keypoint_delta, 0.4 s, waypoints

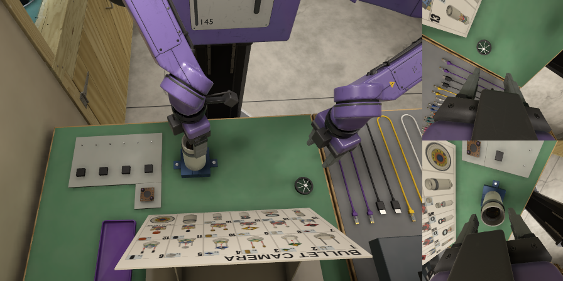R -44 644 340, 0 100 0, -45 0 89, 69. L 267 674 322, 0 100 0, -42 0 91, 56. Base. Camera 796, 0 89 46, 100 0 0

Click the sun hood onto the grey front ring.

R446477483505499490496499508 L500500501 B500500500
